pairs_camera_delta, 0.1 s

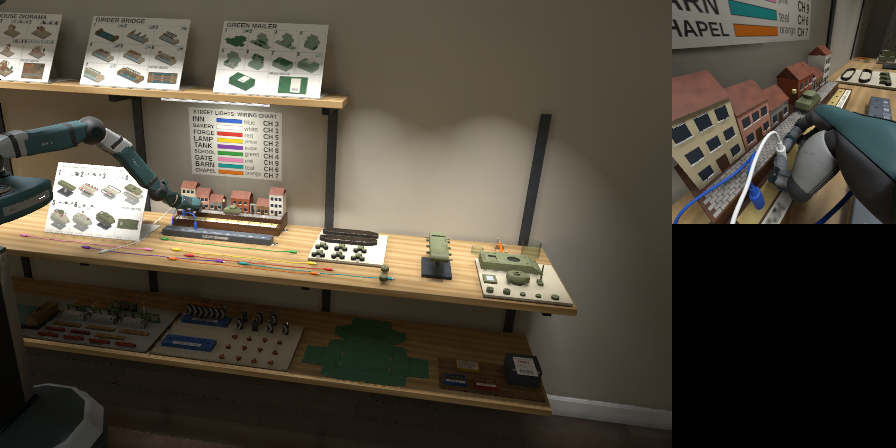R -622 -55 2260, -9 44 89, 99 -3 11, 2, tips 18 34 107, 20 56 108, 6 45 62. Base. Camera 822, 4 -94 -35

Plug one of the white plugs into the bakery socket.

position x=+0 y=+8 z=+3 rotation rx=+0.2 ry=+0.1 rz=+0.7 grip=-2 thumb thumb_x=+2 thumb_y=+8 thumb_z=-5 index index_x=+1 index_y=-8 index_z=-5 middle middle_x=+0 middle_y=+0 middle_z=+0 | base forward=+0 left=+0 turn_left=+0.0
